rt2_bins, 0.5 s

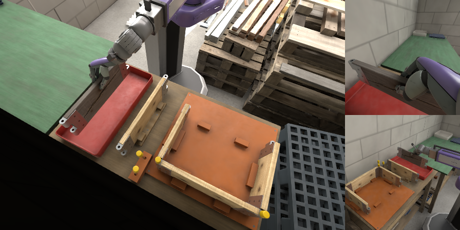R 194 -662 164, 27 -53 -81, -89 -45 0, 12, tips 15 32 122, 21 59 122, 4 59 122, -13 58 119, -27 57 108. Base. Camera 716 -732 745, -33 33 -88, 65 76 3

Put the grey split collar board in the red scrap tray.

0 128 128 119 128 128 128 255 128 128 128 128 128 128 128 128 128 128 128 128 128 128 128 128 128 128
